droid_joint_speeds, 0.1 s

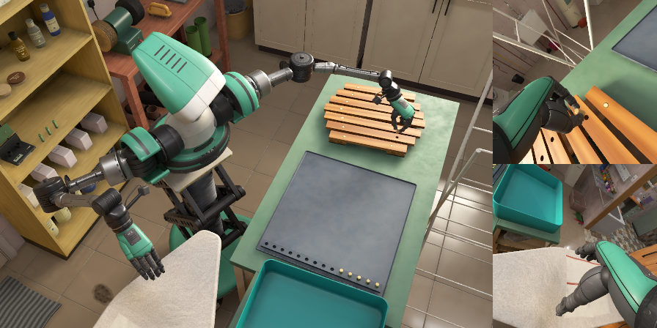R joints 106 110 -67 130 -85 82 -158, 346 -398 271, 0 0 -100, 100 0 0, 96, tips 15 -12 123, 21 106 124, 4 106 125, -12 107 122, -28 104 102. L joints 57 87 -53 58 106 -53 -24, 458 700 92, 1 -3 -100, -98 -19 -1, 1, tips 15 -35 124, 16 -58 125, 6 -44 71, -10 -41 62, -21 -40 57. Torso joints 263. Base. Camera 1050 -548 1449, -50 39 -77, 66 75 -6

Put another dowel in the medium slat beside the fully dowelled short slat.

[0.00, 0.00, 0.00, 0.01, 0.00, 0.00, 0.00, 0.00, 0.000, 0.000, 0.000, 0.000, 0.000, 0.000, 0.000, 0.000, 0.000, 0.000, 0.000, 0.000, 0.000, 0.000, 0.000, -0.04, -0.05, -0.01, -0.13, 0.10, 0.03, -0.12, 1.00, 0.000, 0.000, 0.000, 0.000, 0.000, 0.000, 0.000, 0.000, 0.000, 0.000, 0.000, 0.000, 0.000, 0.000, 0.000, 0.000, 0.000, 0.000, 0.00]
